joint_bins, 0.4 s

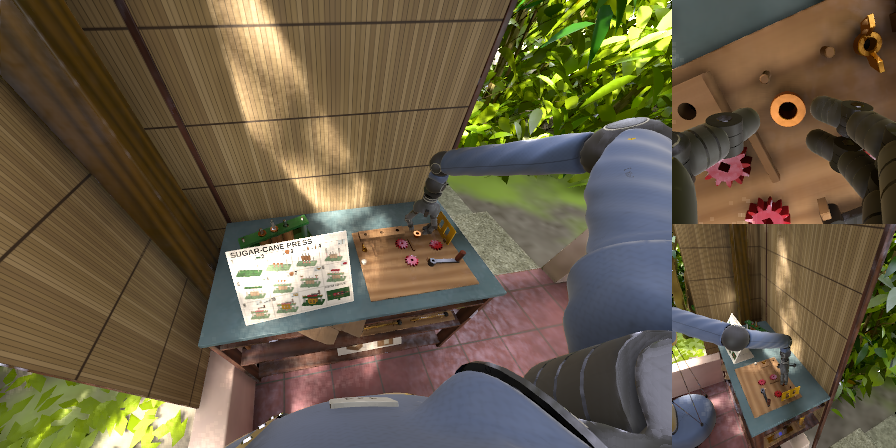R joints 92 56 -123 82 -58 5 -124, 773 -579 69, 1 0 -100, -48 -87 0, 39, tips 0 -32 177, 15 31 178, -15 30 178. Torso joints 873. Base. Head -13 46. Camera 136 -27 870, 68 -15 -72, -22 -98 0

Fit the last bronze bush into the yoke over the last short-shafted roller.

121 124 128 121 132 128 127 67 128 128 128 128 128 128 128 128 128 128 128 128 128 128 128
